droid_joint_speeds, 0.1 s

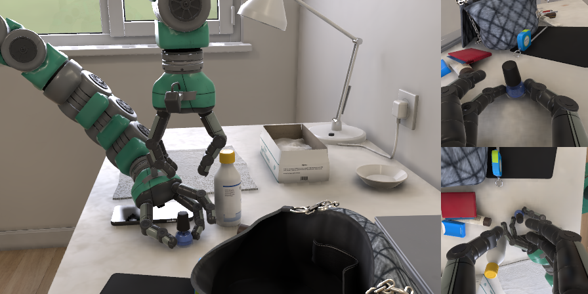R joints -18 12 27 13 -41 26 -162, 652 -413 146, 0 1 -100, -86 51 0, 32, tips 0 -25 145, 12 24 146, -12 25 147. L joints -63 26 27 13 74 19 -51, 650 -388 19, 8 -92 -38, -98 1 -21, 41, tips 0 23 147, 12 -51 147, -12 -19 145. Camera 407 -1041 390, 41 86 -30, 90 -44 -2

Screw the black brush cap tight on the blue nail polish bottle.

[0.00, 0.00, 0.00, 0.00, 0.00, 0.00, 0.00, 0.75, 0.000, 0.000, 0.000, 0.000, 0.000, 0.000, 0.000, 0.000, 0.000, 0.00, 0.00, 0.00, 0.00, 0.00, 0.00, 0.00, 0.81, 0.000, -0.034, -0.017, 0.000, 0.000, 0.000, 0.000, 0.000, 0.000]
